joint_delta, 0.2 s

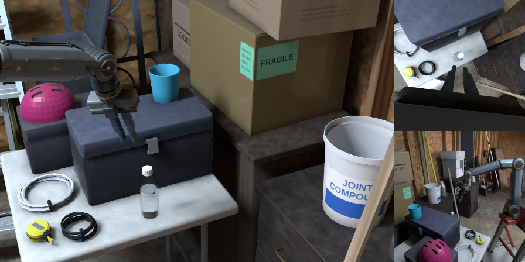R joints 20 0 109 3 53 147, 575 -174 1086, 31 -7 -95, 19 -97 14, 22. Torso joints 541. Camera -519 -808 1854, 80 31 -51, 36 -93 -1

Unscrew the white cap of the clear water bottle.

R480585438477548577500
